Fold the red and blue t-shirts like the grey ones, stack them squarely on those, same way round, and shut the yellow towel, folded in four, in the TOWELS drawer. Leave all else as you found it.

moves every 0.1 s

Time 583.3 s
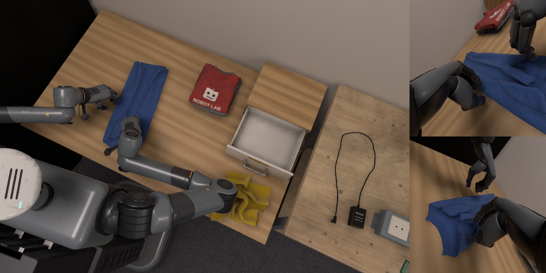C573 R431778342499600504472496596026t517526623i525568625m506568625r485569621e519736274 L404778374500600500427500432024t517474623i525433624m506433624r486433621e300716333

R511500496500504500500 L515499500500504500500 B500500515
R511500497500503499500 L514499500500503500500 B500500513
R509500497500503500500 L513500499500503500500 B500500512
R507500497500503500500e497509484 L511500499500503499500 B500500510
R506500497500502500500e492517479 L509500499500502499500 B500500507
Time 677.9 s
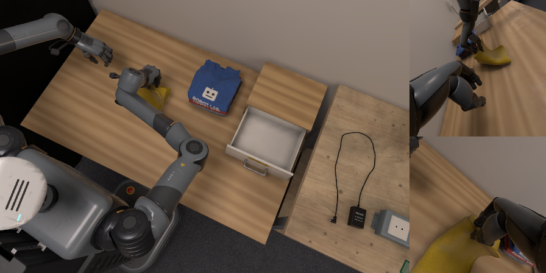C573 R447772395498600495543505590003t516528624i524548624m506548625r487548621e495721303 L397761416500600500401500512028t517476623i526431624m506431624r485431621e322680358

R501503502
R502509504500499500500
R502516506500498500500
R503521509499498500500
R504523509499498501500
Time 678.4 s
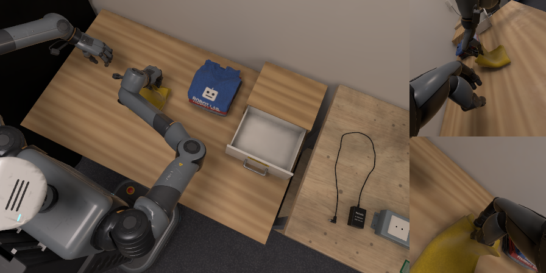C573 R448779398498600494541506591003t516528624i524548624m506548625r487548621e493722304 L397761416500600500401500513028t517476623i526431624m506431624r485431621e322680358

R505523509499498501500
R504521508499499501500e491502503
R503518507
R502512505500500500500
hold
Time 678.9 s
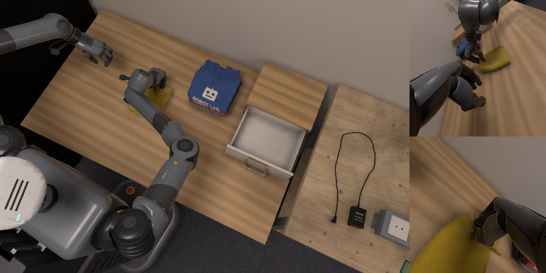C573 R450789402497600492539509592003t516528624i524548624m506548625r487548621e488724305 L397761416500600500401500512028t517476623i526431624m506431624r485431621e322679358

hold
hold
hold
R501500502i499484492
R502500504501500500500t503523492i500494497m500500498r499507501
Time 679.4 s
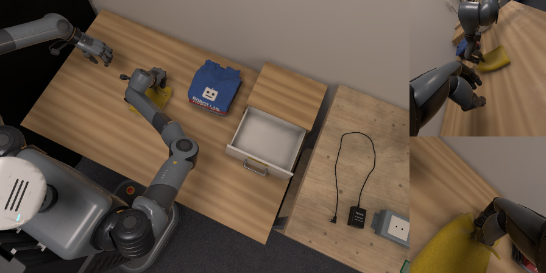C573 R451789403497600492539508592004t516529624i524549624m506549625r487548621e488724305 L397761416500600500401500512028t517476623i526431624m506431624r485431621e322679358

R502499505t501502499i501515502m500513501r498520502
R503499505501500499500t501485500i503529501m500530501r497528500
R503498505502500499500t501480500i503530499m500526500r498526499
R502498505t500480500
R503499505501500499500t500492500i501509499m500509499r499508499
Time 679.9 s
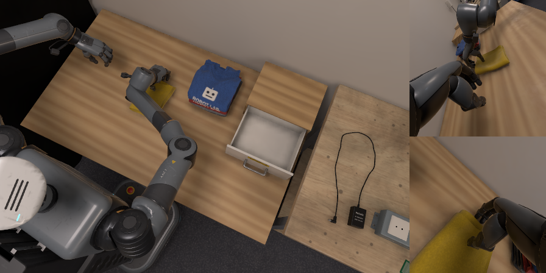C573 R452789406498600495539506592053t517511623i527581624m506579625r484581621e487724306 L397761416500600500401500512028t517476623i526431624m506431624r485431621e322679358

R503499506502500499500
R502499505t500501500
R502497504501500500500
R501488502502500500500
R499478498503500499500
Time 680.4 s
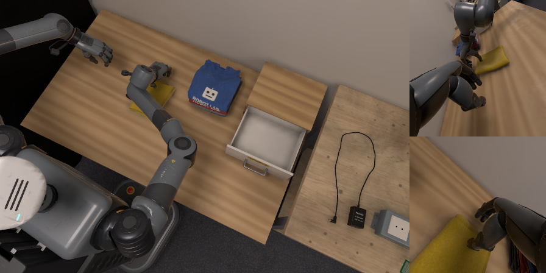C573 R453785408499600498539502592056t517511623i527583625m506583625r484583621e487723306 L397761416500600500401500512028t517476623i526431624m506431624r485431621e322679358

R497476493503500498500
R495479487503500498500
R488485475504500498500e520498490
R482491463505500498500
R481497458504500498500
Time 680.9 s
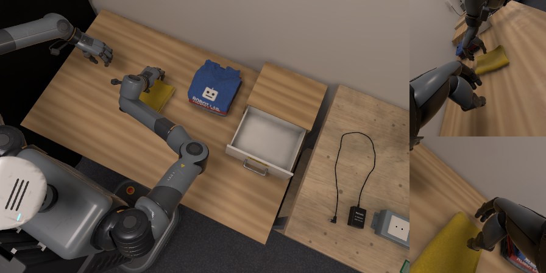C573 R447776395503600507539493592056t517511623i527583625m506583625r484583621e496722302 L397761416500600500401500513028t517476623i526431624m506431624r485431621e322680358

R481500459503500498500
R483504464503500499500
R485507469503500499500e505508491 L500500500
R487509473502500499500
R489508478501500499500
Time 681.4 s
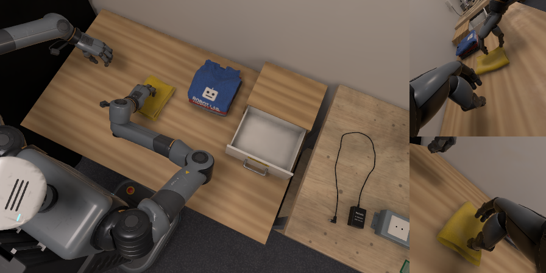C573 R439779377505599513539487591056t517511623i527583625m506583625r484583621e500728295 L397761416500600500401500512028t517476623i526431624m506431624r485431621e322679358

R494505487
R497502495
hold
R500500500500500500500
hold
R500501500t500503500i500497500m500497500r500497500
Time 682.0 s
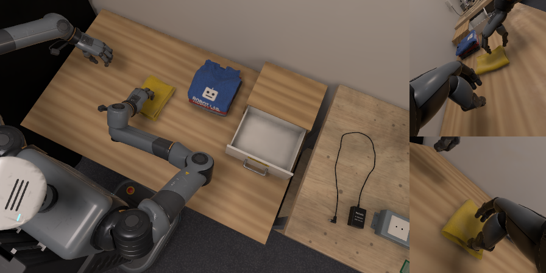C573 R438780375505599513539486591056t517511623i527583625m506583625r484583621e500730294 L397761416500600500401500513028t517476623i526431624m506431624r485431621e322679358

R499505498t500504500i500498500m500499500r500496500
R498510497500501500500t500513499i500494500m500496499
R498515496500502500500t500502500i500498500m500499500
R498518496500502500500t500509499i500494499m500496499
R499520497500502500500t500495500i500501500m500499500e496506499
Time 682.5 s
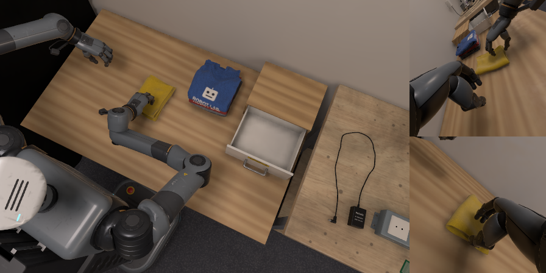C573 R437787374506599512542486590041t517520623i526576624m506578624r485579621e499733293 L397761416500600500401500512028t517476623i526431624m506431624r485431621e322679358

R500519498e496504500
R500516499t500494501
R499513499
R500507499
hold
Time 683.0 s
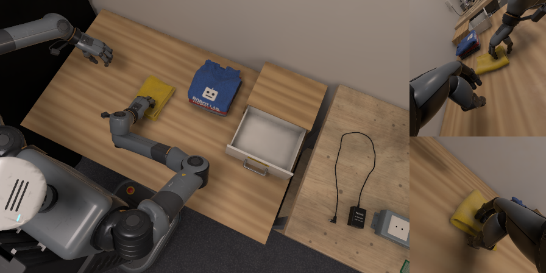C573 R437794373506599513542486590048t517514624i526579625m506579624r485579621e497735293 L397761415500600500401500512028t517476623i526431624m506431624r485431621e322679358

hold
Rm500500501
Rt500504499i500497500m500498500r500497500
R500501500t500506500i500495500m500495500r500495500
Rm500495500
Rt500504500i500495500m500495500r500495500
Rt500504500i500495500m500495500r500495500
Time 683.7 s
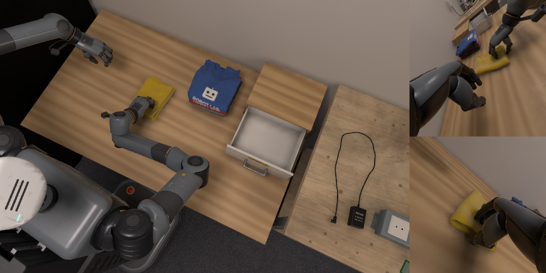C573 R437793373506599513542486590039t517520624i526575625m506575625r485575621e497735293 L397761416500600500401500513028t517476623i526431624m506431624r485431621e322679358

Rt500504500i500495500m500495500r500495500
Rt500504500i500495500m500495500r500495500
Rt500504500i500495500m500495500r500495500
R500502499t500504500i499495500m500495500r500495500
Rt500504500i499494500m500495500r500495500
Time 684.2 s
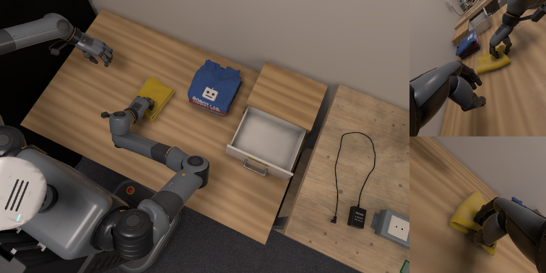C573 R437793373506599513542485590028t517525624i526570625m506569625r486567621e497735293 L397761416500600500401500513028t517476623i526431624m506431624r485431621e322679358

Rt500505500i499494500m500494500r500494500
Rt500505500i499493500m500494500r501494500
Rt500505500i499492500m500494500r501494500
Rt500506499i499492499m500493499r501494500
Rt500507499i499490499m500493499r501494499
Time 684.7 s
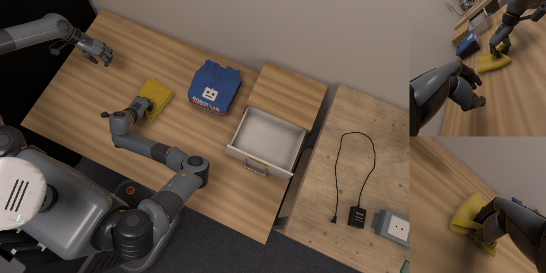C573 R437793373506599513542485590019t517528624i525564626m506564626r486560622e497735293 L397761415500600500401500512028t517476623i526431624m506431624r485431621e322679358

Rt500503499i500495499m500493499r501493499
Rt501508498i499493498m500497499r500496499
Rt502519494i499487495m500494497r500497500
Rt503529489i499482493m500491496r500498500
Rt503530488i499482493m500491496
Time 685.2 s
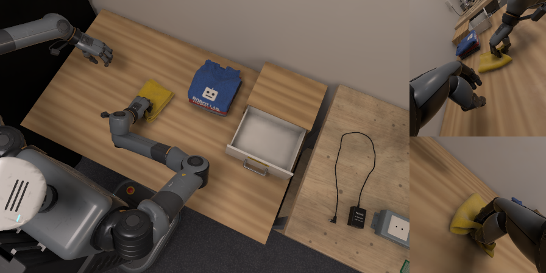C573 R437793373506599513542485590009t517534623i524558625m506560624r487554621e497735293 L397761415500600500401500512028t517476623i526431624m506431624r485431621e322679358

hold
hold
hold
Rm500491496r500498500
Ri499482492
Rt503527489
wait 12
R501495501
R502485502
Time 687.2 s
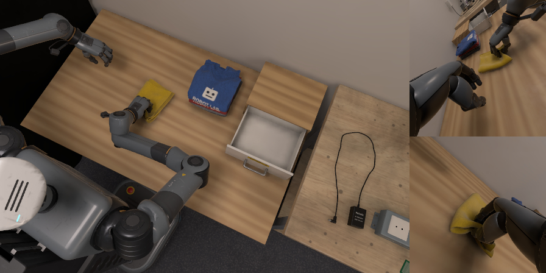C573 R437792373506599513542486590007t517535623i524558625m506559624r487553622e497734293 L397761415500600500401500512028t517476623i526431624m506431624r485431621e322680358

R503479504
R502477504e504490505
R502476504e503489506
R502476504500501500500e503490505
R503475505500502500500
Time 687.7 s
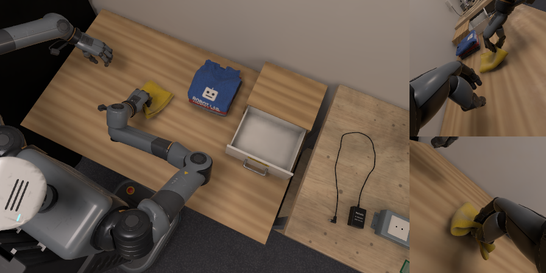C573 R438780376506599513543486589007t517536623i524558625m506559624r487553622e499730295 L397761416500600500401500512028t517476623i526431624m506431624r485431621e322679358

R504474506500503500500
R505473507500503500500
R506473508500502499500
R506472507500502499500e501487507
R506470506500503500500e502487506
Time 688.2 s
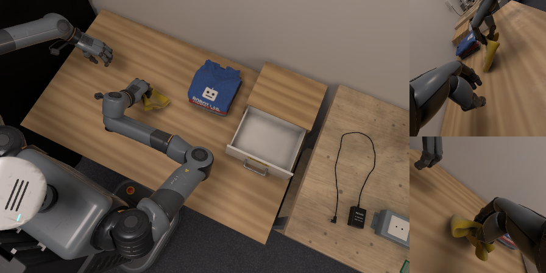C573 R441765379507599512547486587006t516536623i524558625m506559624r487553622e500725298 L397761416500600500401500512028t517476623i526431624m506431624r485431621e322679358

R507469504500504500500e501488506
R507469501499505500500e500490506
R509466498499507501500e500490505
R512464496498509501500e501489504
R517463493498510501500e503488503
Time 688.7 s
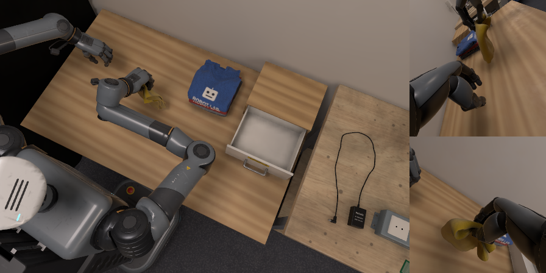C573 R446747380507599510557488581006t515536623i524558625m506559624r487553622e500719301 L397761416500600500401500513028t517476623i526431624m506431624r485431621e322679358

R520463491498510501500e506489501
R524465490498510501500e511482499
R527469489498511501500m500490496e518471496
R529476488498511501500r500498499e521466493
R530483487498512501500e521469489
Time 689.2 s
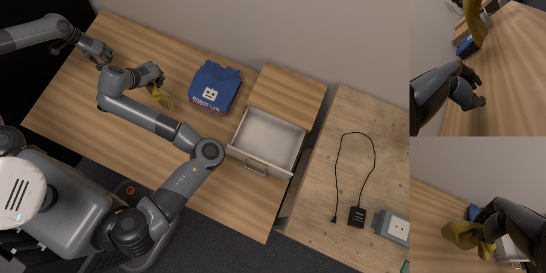C573 R459730374506600506572492569006t514535623i524557624m506559624r487553622e508706299 L397761416500600500401500512028t517476623i526431624m506431624r485431621e322680358

R533487486499512501500i499483493e521471485
R535489485499512501500e522470481
R539490483499512502500e523468476 Le501498500
R542490482499512501500i499483493e522465471
R544491481499512501500e519462468
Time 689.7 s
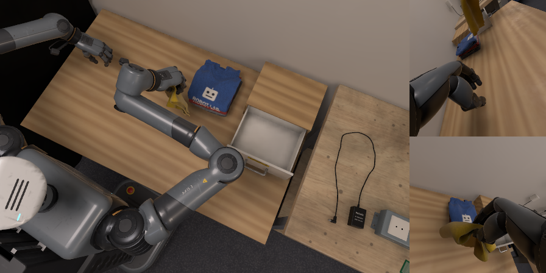C573 R479724365504600503586495550006t513535623i524555624m506559624r487553622e520689287 L397761416500600500401500512028t517476623i526431624m506431624r485431621e322679358

R541493482499511501500t507528488e515465468
R526495489499507501500m500490496e508480480
Re502494494
Rr500497499
hold
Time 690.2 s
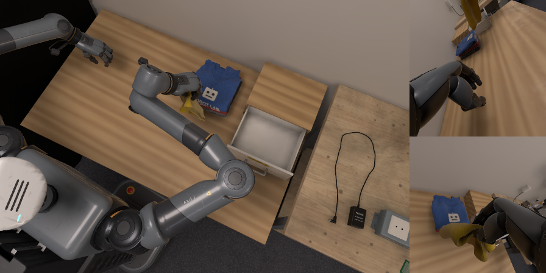C573 R491722360502600502591497541005t512535623i524555624m506559624r487553622e525680278 L397761416500600500401500513028t517476623i526431624m506431624r485431621e322679359

hold
hold
R520498491500506500500e504488486
R540496483499511501500e509484471
R547495480499512502500e510491468
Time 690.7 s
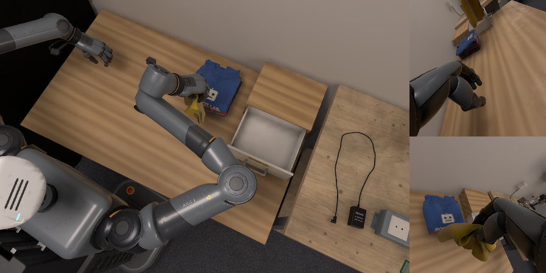C573 R496721358503600501593497536005t512535623i524554624m506559624r487552622e526676272 L396761416500600500401500512028t517476623i526431624m506431624r485431621e322679358

R546496480500512502500e509497470
R544498481500512501500e507500474
R542499483499512500500e505499477
R540500485499511500500
R539500485500511500500
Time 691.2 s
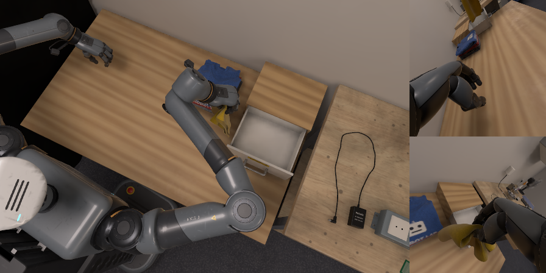C573 R523720347500600500599500512005t511535623i524553624m506559624r487553622e530675258 L397761416500600500401500513028t517476623i526431624m506431624r485431621e322679358

R538500485500510500500
R537500486500510499500
R536500488500510499500
R534501489500509500500
R533501489500509500500r500494497e500498492
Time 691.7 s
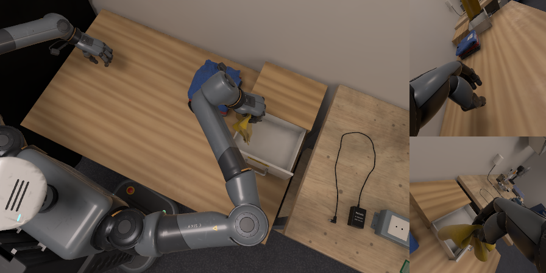C573 R543720340500600500600500493004t510535623i524553624m506559624r487553622e531676250 L397761416500600500401500512028t517476623i526431624m506431624r485431621e322679358

R532501489500509500500
R531500490500508499500
R530501491500508499500r500496498
R529502492500508500500i499486494
R527502492500507500500
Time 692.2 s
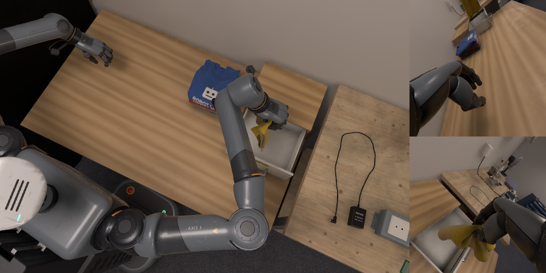C573 R559721335500600500598500479004t510535623i524553624m506559624r487552621e531677248 L397761416500600500401500512028t517476623i526431624m506431624r485431621e322679358

R526502492500507499500m500489496
R525502493500507499500
R524502493500506500500t510529489i499486494
R523502493500506500500
R522502494500506499500e500500505
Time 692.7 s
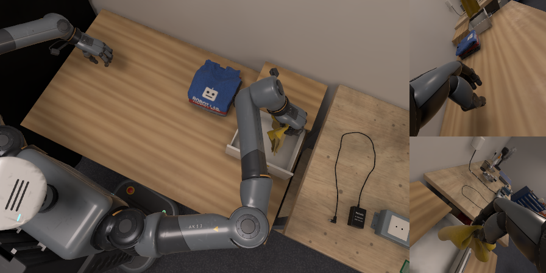C573 R574722331500600500594500466004t509535623i524552624m506558625r487552621e531678249 L397761416500600500401500512028t517476623i526431624m506431624r485431621e322679358

R522503494500506499500t510530488i499486494m500489496e500500506
R522502494500506500500i499485493e500501506
R520502494500505500500m500488495
R512502496500503499500t511531487
hold
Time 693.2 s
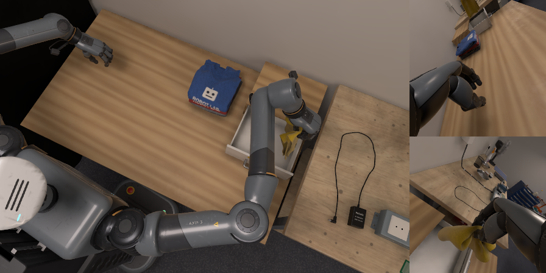C573 R585724328500600500591500458004t509534623i524551624m506558625r487552621e531679252 L397761416500600500401500512028t517476623i526431624m506431624r485431621e322679358

hold
R499499500
hold
hold
hold
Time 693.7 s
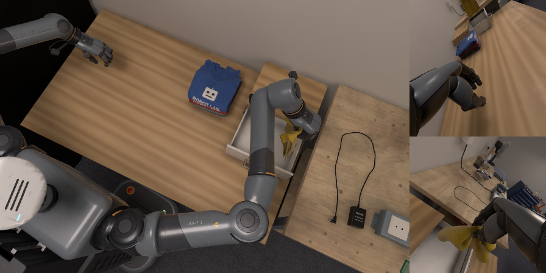C573 R585724328500600500591500458004t509535623i524551624m506558625r487552621e531679252 L397761416500600500401500512028t517476623i526431624m506431624r485431621e322679358

R500499501
hold
hold
hold
hold
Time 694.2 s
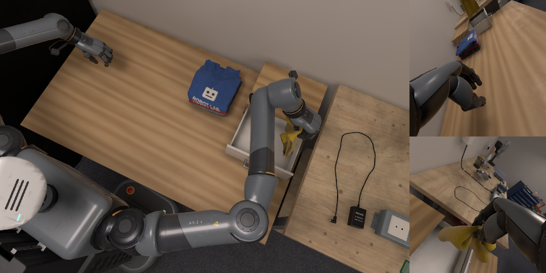C573 R585724328500600500591500458004t509535623i524551624m506558625r487552621e531679252 L397761416500600500401500513028t517476623i526431624m506431624r485431621e322679358

hold
hold
hold
hold
hold
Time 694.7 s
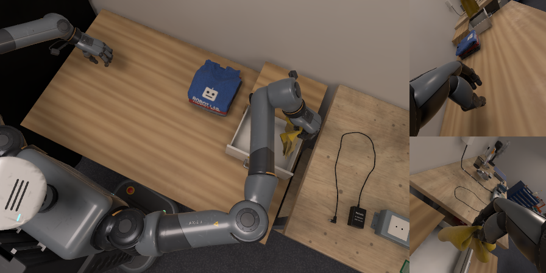C573 R585724328500600500591500458004t509535623i524551624m506558625r487552621e531679252 L397761416500600500401500513028t517476623i526431624m506431624r485431621e322679358

hold
hold
hold
R502505499
R504511498
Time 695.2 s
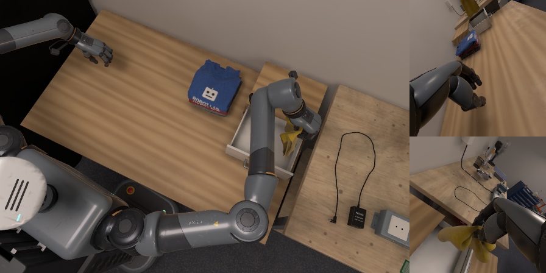C573 R585724328500600500591500458004t509535623i524551624m506558625r487552621e532679252 L397761416500600500401500512028t517476623i526431624m506431624r485431621e322679358

R505514498
R505515498
R505516498
R504517498
R503519498
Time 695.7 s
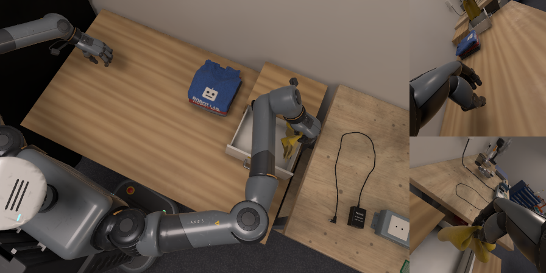C573 R588733327500600500591500458004t509535623i524551624m506558625r487552621e532682252 L397761416500600500401500513028t517476623i526431624m506431624r485431621e322679358

R502521499
R501523499
R500525500
R496525501500501499500e500505502
R490524504
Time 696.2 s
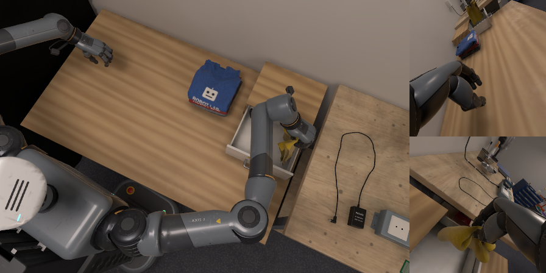C573 R588746327501600499590499457004t509535623i524551624m506558625r487552621e532686253 L397761416500600500401500512028t517476623i526431624m506431624r485431621e322679358

R484519508499500498500
R480514510499500497500
R478510510499500497500
R477510510
R479511509
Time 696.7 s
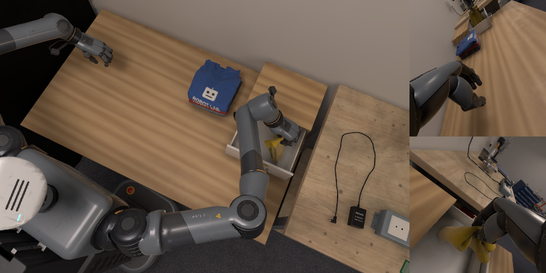C573 R577754332505600498590495458004t509535623i524551624m506558625r487552621e532690256 L397761416500600500401500512028t517476623i526431624m506431624r485431621e322679358

R482512508
R485512507
R487512506
R488511506
R489510505
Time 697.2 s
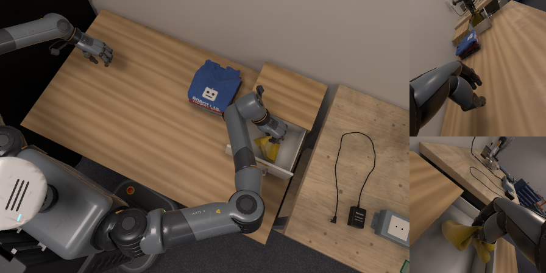C573 R569761336504600498590495458004t509535623i524551624m506558625r487552621e532693259 L397761416500600500401500512028t517476623i526431624m506431624r485431621e322679358

R490510504
R492510504
R496506502e500500506
hold
hold
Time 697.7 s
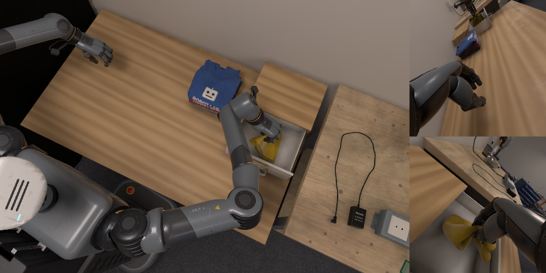C573 R566765338505600498590495457003t509535623i524551624m506558625r487552621e531694262 L397761416500600500401500513028t517476623i526431624m506431624r485431621e322679358

hold
hold
R503495498
R507490496
R510487495500501500500
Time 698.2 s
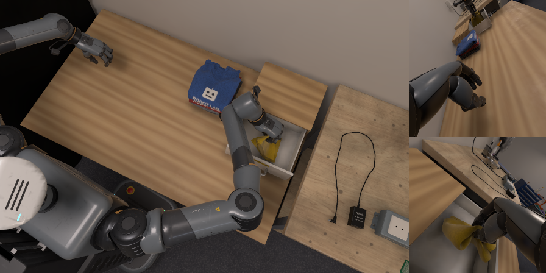C573 R568762336504600498590495457003t509535623i524551624m506558625r487552621e532693260 L397761416500600500401500512028t517476623i526431624m506431624r485431621e322679358

R512486494
R514485494500501501500
R516484493
R517482491501502501500
R518480491501502501500
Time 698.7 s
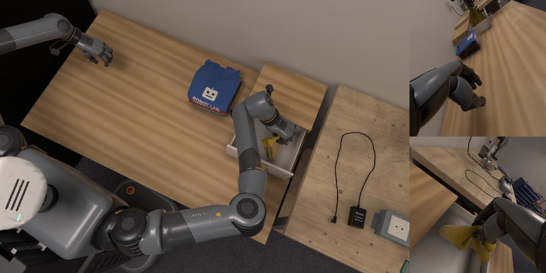C573 R576753333503600499589497455003t509535623i524551624m506558625r487552621e532690257 L397761416500600500401500512028t517476623i526431624m506431624r485431621e322679358

R520480490501502502500
R520483490501502502500
R521488490501502501500
R520494491500502501500
R518498491500502500500e500498500
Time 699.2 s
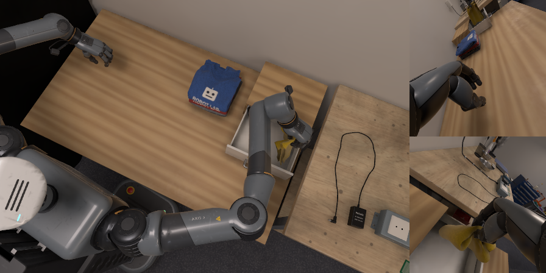C573 R586747328500600500588500452003t509535623i524551624m506558625r487552621e532688254 L397761416500600500401500513028t517476623i526431624m506431624r485431621e322679358

R517499492e500498499
R516499492e500498499
R513500493
R508504496500501499500
R502510499499501498500
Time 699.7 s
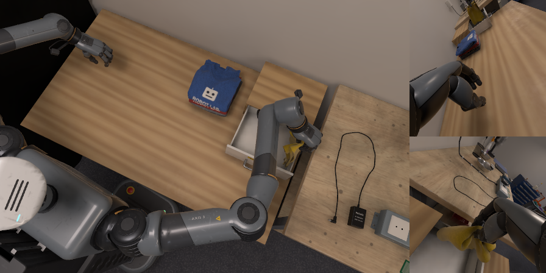C573 R594747324500600500587500451003t509535623i524551624m506558625r487552621e532687254 L397761416500600500401500512028t517476623i526431624m506431624r485431621e322679359

R498511501
R495509503499500499500
R489508505499500498500
R484508507
R481508508499500498500
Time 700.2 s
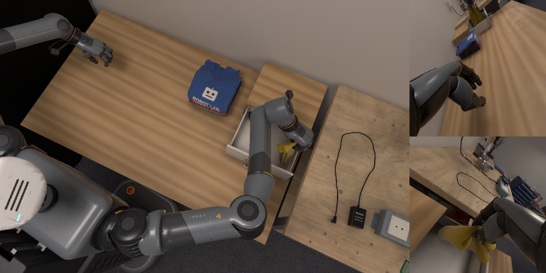C573 R589753327504600498587496451003t509535623i524551624m506558625r487552621e532689256 L397761416500600500401500512028t517476623i526431624m506431624r485431621e322679359

R480510509
R481512509
R483512508500499500500
R485512507
R486512506500499500500
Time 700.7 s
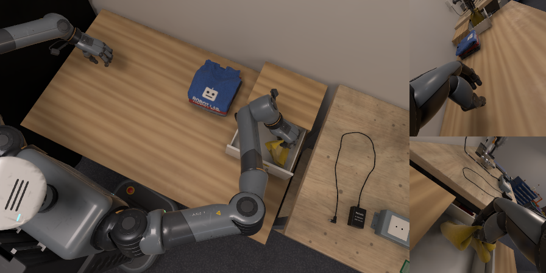C573 R579760331505600497588495453003t509535623i524551624m506558625r487552621e532692258 L397761416500600500401500512028t517476623i526431624m506431624r485431621e322679359

R488511506500499500500
R490510505500499500500
R491509504500499500500
R492507503
R495504502e500498502 Le500500500
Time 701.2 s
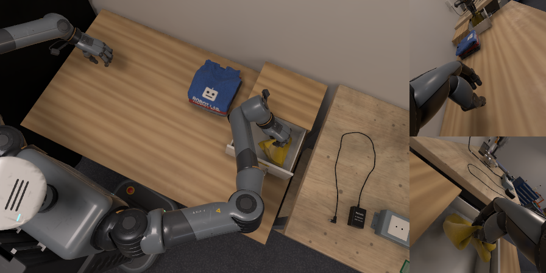C573 R574765334505600497589495454003t509535623i524551624m506558625r487552621e532695259 L397761416500600500401500513028t517476623i526431624m506431624r485431621e322679359

hold
hold
hold
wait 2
R497503501
R494507503500500501500
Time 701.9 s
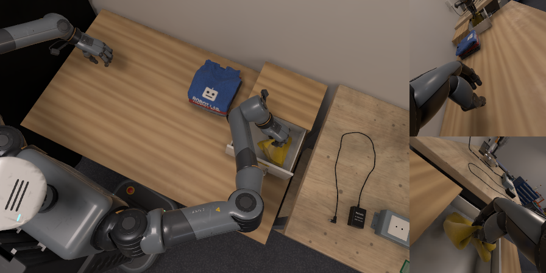C573 R573766334504600497589495454003t509535623i524551624m506558625r487552621e532694260 L397761416500600500401500512028t517476623i526431624m506431624r485431621e322679358

R491510504501499502500
R490511505
R489512505501499501500
R488514505501500502500
R487516506501500503500
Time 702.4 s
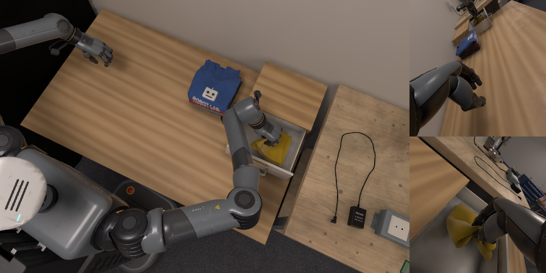C573 R567773337501600499589499455003t509535623i524551624m506558625r487552621e531697262 L397761416500600500401500512028t517476623i526431624m506431624r485431621e322679359

R487517506502499503500
R488516506502499503500
R489516505502499504500
R490514504502499504500
R491513504502500504500
